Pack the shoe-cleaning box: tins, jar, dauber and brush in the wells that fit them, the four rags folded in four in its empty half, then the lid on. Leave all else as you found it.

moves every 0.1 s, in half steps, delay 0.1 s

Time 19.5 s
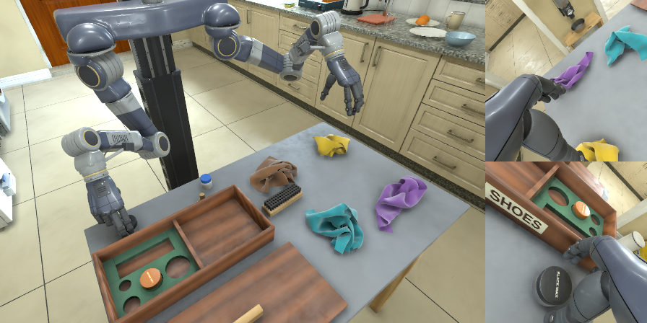C540 R412653369500600500554500416082t515498624i524595625m506595625r490540566l479539560e412646448 L571606443500600500446500584096t515512623i521394624m504394625r487393622l472396602e546606522

R496518501e494502515
Re497500505
R498500501
hold
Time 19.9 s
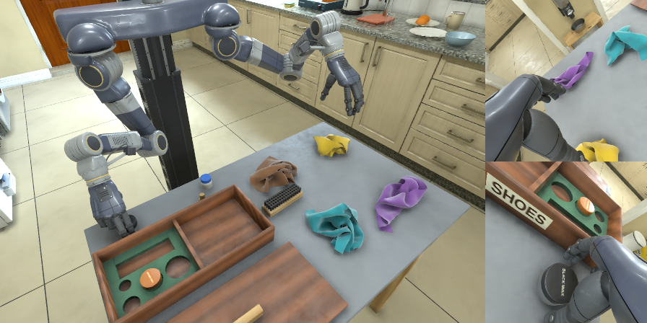C540 R411656369500600500553500415082t515498624i524595625m506595625r490540566l479539560e411646450 L571606443500600500446500584096t515512623i521394624m504394625r487393622l472396602e546606522

Rt500504500i500495500m500496500
Rt500512500i500488500m500488500
Rt500512500i500488500m500488500
Rt500511500i500488500m500488500
Rt500504500i500495500m500495500
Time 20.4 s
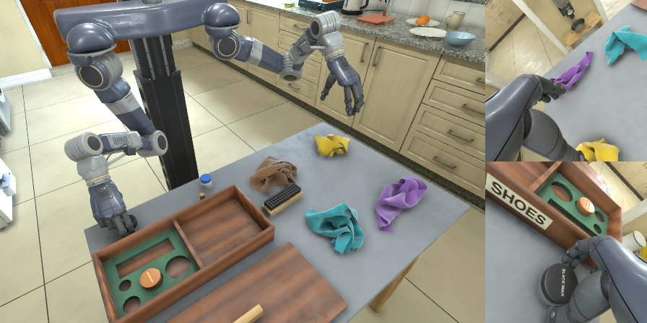C540 R411656369500600500553500415059t515509624i524583625m506584626r490540566l479539560e411646450 L571606443500600500446500584096t515512623i521394624m504394625r487393622l472396602e546606522

Rt500503500i500499500m500495500
Rt500503500i500498500m500499500
Rt501510499i500495500m500496499r500501498l500501498
Rt501516498i499491499m500493498r500500497l501500497
Rt501517498l501500497
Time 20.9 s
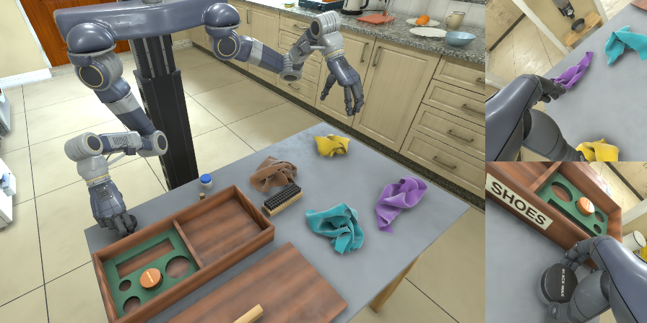C540 R411656369500600500553500415052t515512624i524580626m506579625r490540565l479539558e411646450 L571606443500600500446500584096t515512623i521394624m504394625r487393622l472396602e546606522

Rt501518498i499489499m500490498r500500497l501500497
Rr500500497
Rl500500498
Rm500492498r499500497l500500498
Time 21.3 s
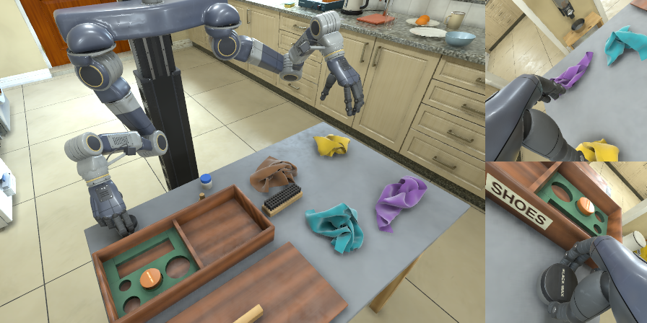C540 R411656369500600500553500415051t515513624i524579626m506578625r491540560l479539554e411646450 L571606443500600500446500584096t515512623i521394624m504394625r487393622l472396602e546606522

hold
R498496501r500501497l500501498
R498478501
R498460501
R500452500r499501499l500501499
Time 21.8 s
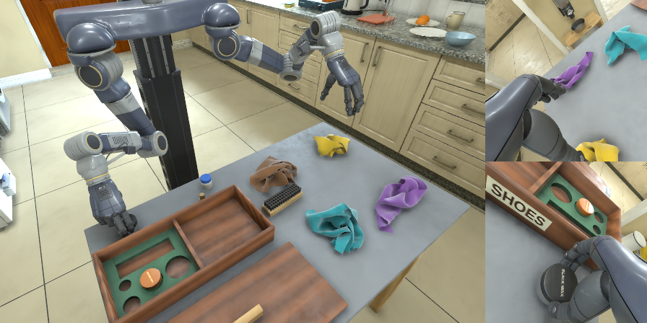C540 R411652369500600500553500415051t515513624i524579626m506578625r491541557l479540552e414645446 L571606443500600500446500584096t515512623i521394624m504394625r487393622l472396602e546606522

R502452499
R505452496
R510452492r500502499l500501499
R519456487
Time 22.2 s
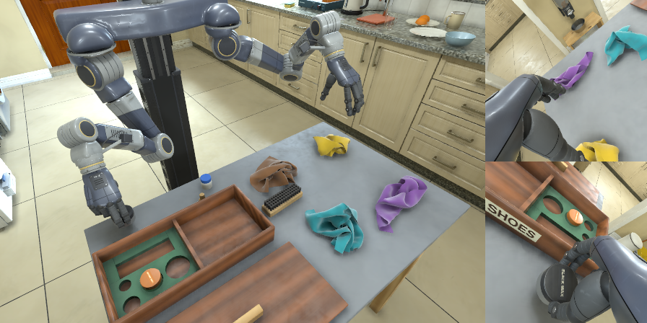C540 R412643368500600500553500415051t515513624i524579626m506578625r490541557l478541551e421642438 L571606443500600500446500584096t515512623i521394624m504394625r487393622l472396602e546606522

R529464480
R544474466
R557484456
R567494448e533476487
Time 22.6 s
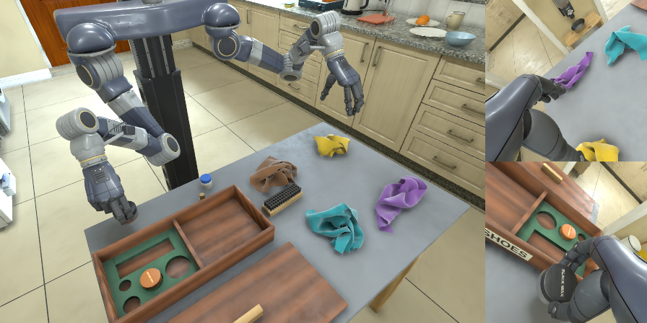C540 R421635362499600500553500415051t515513624i524579626m506578625r490543556l478542551e430636429 L571606443500600500446500584096t515512623i521394624m504394625r487393622l472396602e546606522

R572498444e534474488
R576498443e529474486
R575498441e527474485
R568502445e522476484
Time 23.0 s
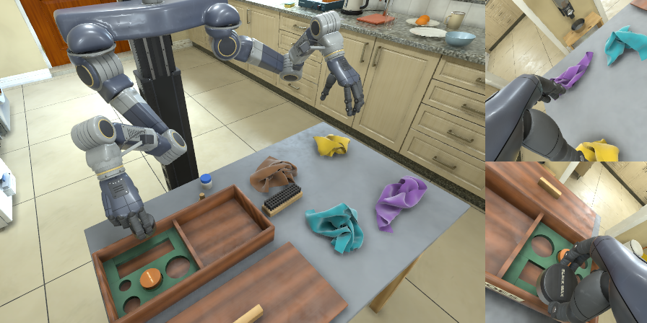C540 R438634349499600501554501416051t515513624i524579626m506578625r490543556l478542551e437630425 L571606443500600500446500584096t515512623i521394624m504394625r487393622l472396602e546606522

R560506452e518480485
R549512462e511486490
R535516471e505492496
R521520480
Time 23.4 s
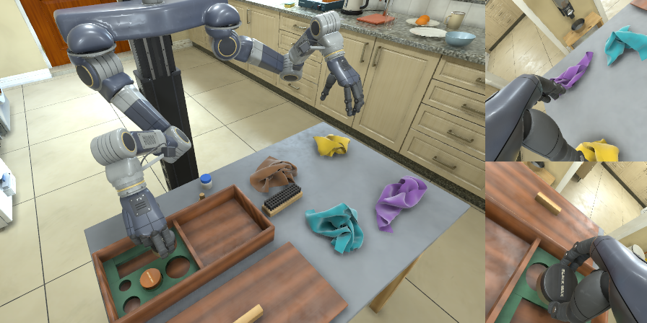C540 R450636340499600501554501416051t515513624i524579626m506578625r490543556l478542551e440626423 L571606443500600500446500584096t515512623i521394624m504394625r487393622l472396602e546606522

R513524487
R506526494
R503524497499500498500
R500526500
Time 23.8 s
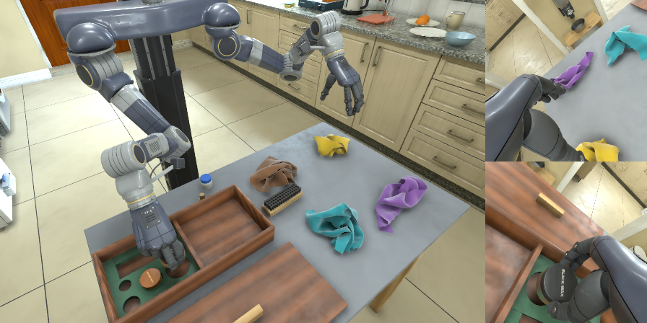C540 R454641336499600500553501416051t515513624i524579626m506578625r490543556l478542551e439627423 L571606443500600500446500584096t515512623i521394624m504394625r487393622l472396602e545606522

R498524501
R498514501
hold
hold
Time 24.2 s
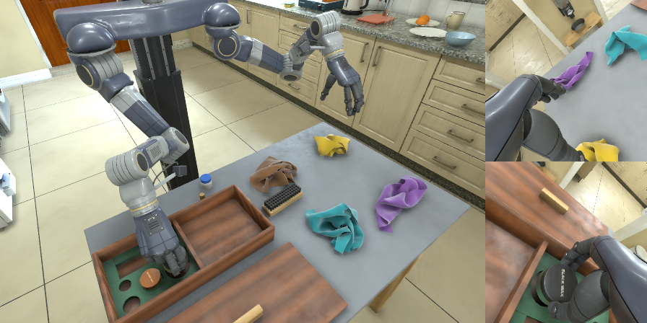C540 R454646336500600500553500416051t515513624i524579626m506578625r490543556l478542551e438629425 L571606443500600500446500584096t515512623i521394624m504394625r487393622l472396602e545606522

hold
R496506501
R496512501
R498516501
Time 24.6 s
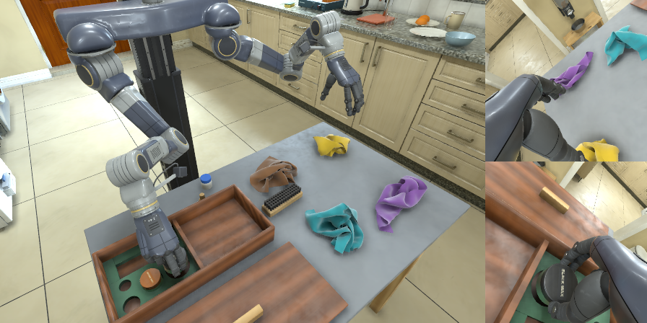C540 R454647336500600500553500415051t515513624i524579626m506578625r490543556l478542551e437629425 L571606443500600500446500584096t515512623i521394624m504394625r487393622l472396602e545606522

R500514500
R498512501
R498510501
R498508501t502519497
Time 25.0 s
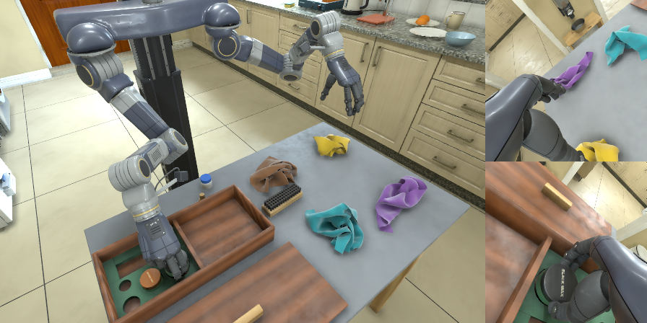C540 R454650336500600500553500415051t515513624i524579626m506578625r490543556l478542551e436631426 L571606443500600500446500584096t515512623i521394624m504394625r487393622l472396602e545606522

R498506501
R498508501
R498508501
hold
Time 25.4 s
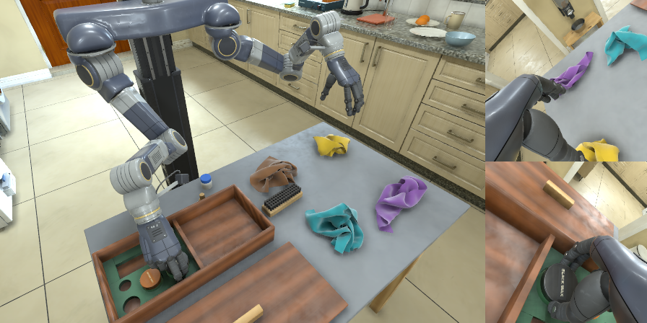C540 R454652336500600500553500416051t515513624i524579626m506578625r490543556l478542551e435631427 L571606443500600500446500584096t515512623i521394624m504394625r487393622l472396602e545606522

R496500501
hold
Rt502518498m500493499
Rt501513499i499492499m500495499
Rt500504500i500497500m500498500
